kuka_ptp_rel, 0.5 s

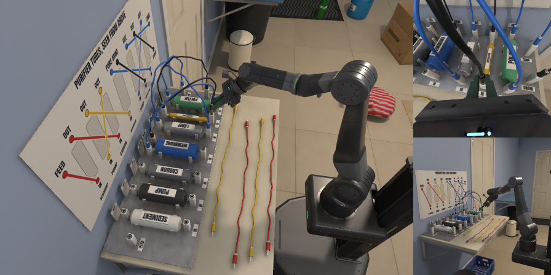R joints 27 29 74 39 48 -61, 631 -234 119, 69 17 -71, 25 -97 0, 13. Torso joints 325. Base. Camera 517 608 999, 11 -60 -79, -99 -17 0

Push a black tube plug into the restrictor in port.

PTP_REL {A1 0.29, A2 1.68, A3 1.88, A4 3.05, A5 -2.73, A6 -4.05}
GRIP(0.0)
